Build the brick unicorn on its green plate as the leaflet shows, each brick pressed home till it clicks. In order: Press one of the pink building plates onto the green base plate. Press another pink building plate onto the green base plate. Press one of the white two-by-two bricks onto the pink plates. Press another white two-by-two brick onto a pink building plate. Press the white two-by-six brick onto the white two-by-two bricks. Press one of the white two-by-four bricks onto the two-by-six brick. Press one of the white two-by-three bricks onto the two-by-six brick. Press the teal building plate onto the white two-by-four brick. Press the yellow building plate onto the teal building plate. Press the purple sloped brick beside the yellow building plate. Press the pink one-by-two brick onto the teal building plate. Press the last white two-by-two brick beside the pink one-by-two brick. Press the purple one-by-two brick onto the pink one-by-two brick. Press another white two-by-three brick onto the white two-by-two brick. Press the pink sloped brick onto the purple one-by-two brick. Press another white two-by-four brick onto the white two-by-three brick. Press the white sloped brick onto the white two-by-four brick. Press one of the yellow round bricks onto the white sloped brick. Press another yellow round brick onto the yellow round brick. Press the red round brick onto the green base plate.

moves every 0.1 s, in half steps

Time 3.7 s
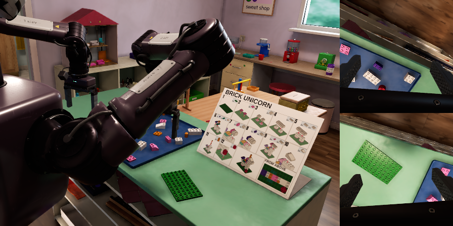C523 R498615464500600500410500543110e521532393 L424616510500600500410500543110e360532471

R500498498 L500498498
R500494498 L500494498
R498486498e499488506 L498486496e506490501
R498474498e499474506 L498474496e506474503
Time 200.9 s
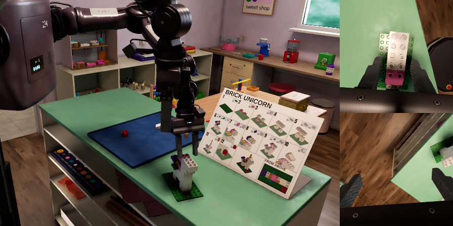C523 R504576404500600500504500600110e449493355 L523632462510597477407500462044e474531529

L482472585504478501500
L478492601504476503500
L481506605504474503500e469496556
L481516605504474503500e466500555
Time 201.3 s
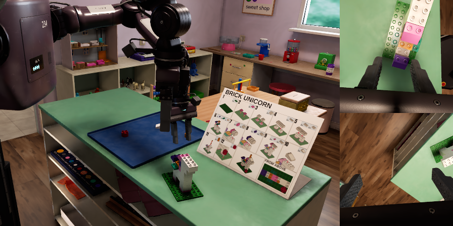C523 R504576405500600500504500600110e449493355 L519631484512598482416500445044e467528543

L481516603504474503500e464504553
L479520603504474503500
L478520601504476503500
L478520601504476503500
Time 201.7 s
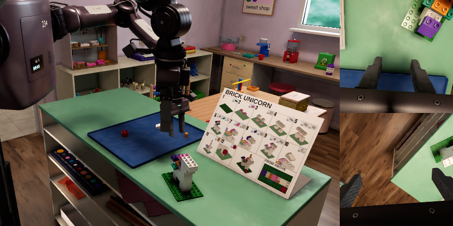C523 R504576405500600500504500600110e449493355 L515635504512598487427500432044e457529555

L480520601504474503500e459524541
L481522603505474505500
L481520603505474505500
L480518599504474503500
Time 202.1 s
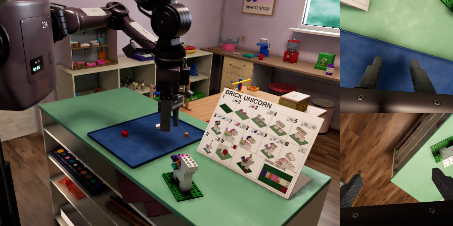C523 R504576405500600500504500600110e449493355 L511640529510599492443500418044e447533564

L480520599504476503500
Re507502505 L480520601505476505500e472520520
L478520601503474506500e478518517
L478520599503474506500
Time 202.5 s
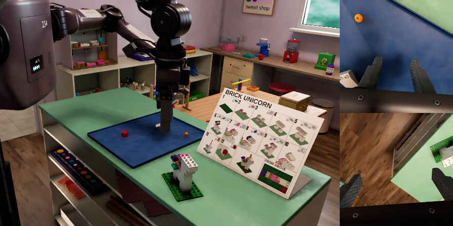C523 R504576405500600500504500600110e449493355 L506645552507600496460500408044e439537569

L480520599502476504500
L480522599502474504500
L482524595503474506500
L481528587503474506500
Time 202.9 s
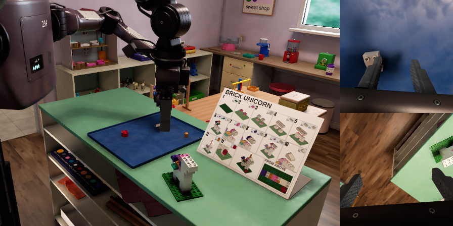C523 R504576405500600500504500600110e449493355 L503650571504600498477500403044e437539571

L483530577502476504500
L487528554502476504500
L492526531501476506500
L496514513500484504500
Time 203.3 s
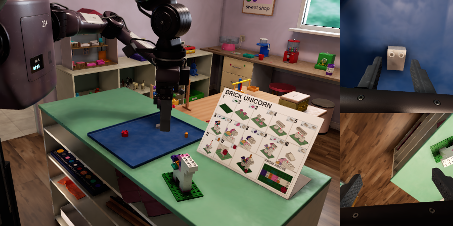C523 R504576405500600500504500600110e449493355 L500658585500600499497499400044e440543568

hold
hold
hold
L496498499
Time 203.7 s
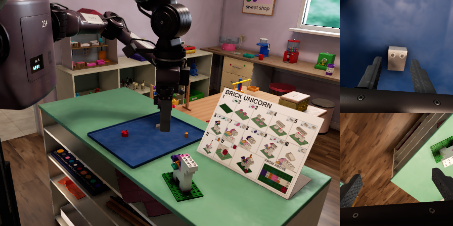C523 R504576405500600500504500600110e449493355 L500657585500600500498500400044e441543568

hold
L496498497
hold
hold
hold
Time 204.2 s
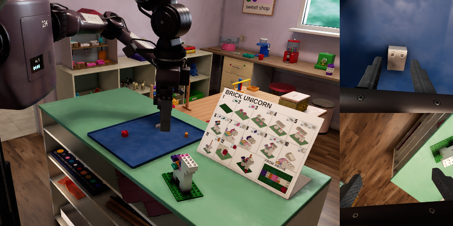C523 R504576405500600500504500600110e449493355 L500658585500600500497500400044e441543568

L498514496
L500528496
L500532496
L498526498
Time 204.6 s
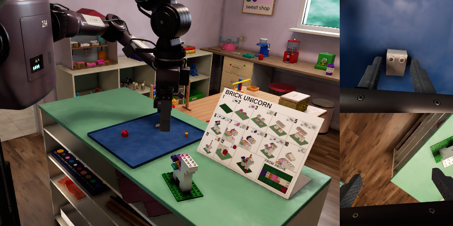C523 R504576405500600500504500600110e449493355 L500663584500600500498500400044e443546567

hold
L496500499
hold
hold
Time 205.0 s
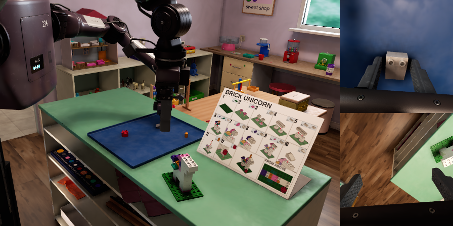C523 R504576405500600500504500600110e449493355 L500665584500600500497500400044e443547566

L498498498
hold
L500498498
hold
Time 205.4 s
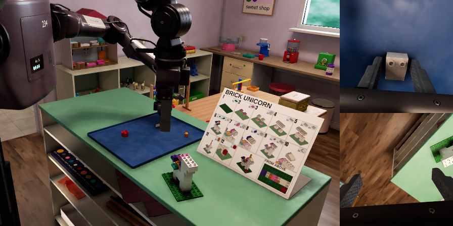C523 R504576405500600500504500600110e449493355 L500665584500600500498500400044e444547566

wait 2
L498496498500500500460
L498496498500500500460
L498498496500500500460
L498498496500500500463
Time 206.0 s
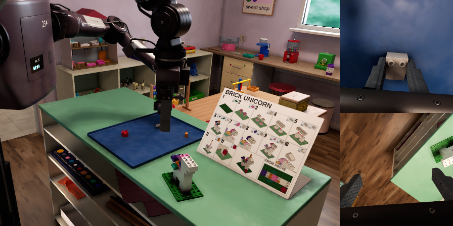C523 R504576405500600500504500600110e449493355 L500665584500600500498500400030e444547566

hold
hold
L498484498
L498458498
L498440484502492500500
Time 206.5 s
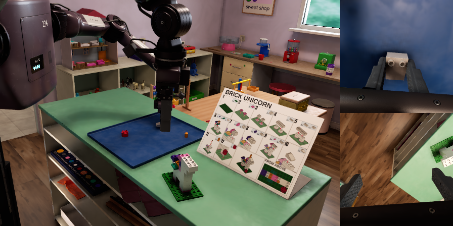C523 R504576405500600500504500600110e449493355 L501661584500600500497500400030e442545567

L503436457500478500500
L508444433500468500500
L512458420500464500500
L513468414500462500500
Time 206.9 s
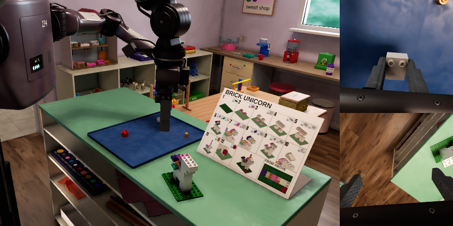C523 R504576405500600500504500600110e449493355 L502649572500600500519500402030e438541570

L515474411500464500500
L515478409500464500500
L513478410500464500500
L511478410500464500500
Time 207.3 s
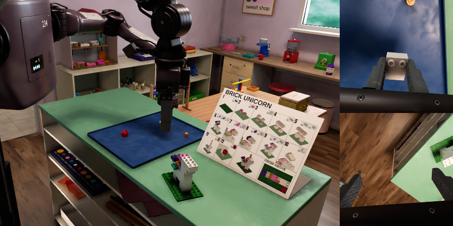C523 R504576405500600500504500600110e449493355 L506645555500600500542500409030e442541568

L513480410498462500500
L513482410498462500500
L513482410500464500500
L513480408500464500500e546500464
